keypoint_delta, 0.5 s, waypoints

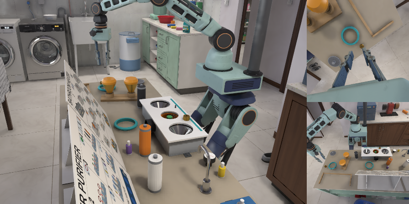R -276 396 1433, 0 100 0, -99 0 11, 36. Base. Camera 1361, 1 41 91, 100 -2 0

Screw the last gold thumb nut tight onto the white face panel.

R485588520498501510498500491 B500500500
